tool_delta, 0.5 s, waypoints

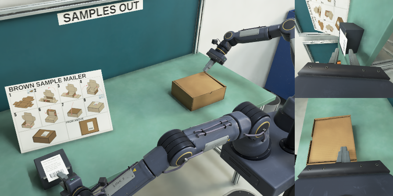R 348 791 1377, -61 71 -35, -50 0 87, 0. L -299 834 636, -68 25 69, 14 97 -22, 30. Base. Camera 923, 1 59 81, 100 -2 0

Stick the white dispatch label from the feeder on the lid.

R500500500500500500501 L500500529500500500490 B500500500
